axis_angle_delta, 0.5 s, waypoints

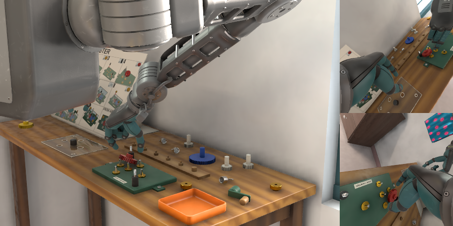R 421 84 877, 40 7 -91, -22 98 -2, 36, tips 15 12 124, 15 81 125, 6 43 74, -10 40 66. L 471 299 943, 0 0 -100, -76 65 0, 14, tips 15 -26 124, 15 -68 126, 6 -43 74, -10 -41 66. Base. Camera -546 -700 1278, 80 54 -24, 56 -83 -1

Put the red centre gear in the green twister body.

right position: 1.4 -6.7 2.0; rotation: 0.04 0.58 -0.81 12.6; gripper: 3.6; thumb: 0.0 0.0 0.0; index: 0.0 0.0 0.0; middle: 0.0 0.0 0.0; ring: 0.0 0.0 0.0
left position: 0.1 -3.3 -1.5; rotation: -0.09 0.32 -0.94 14.4; gripper: 3.9; thumb: 0.0 1.7 0.0; index: 0.0 -1.6 0.0; middle: 0.0 0.1 -0.1; ring: 0.0 0.0 0.0
base: 0.0 0.0 0.0
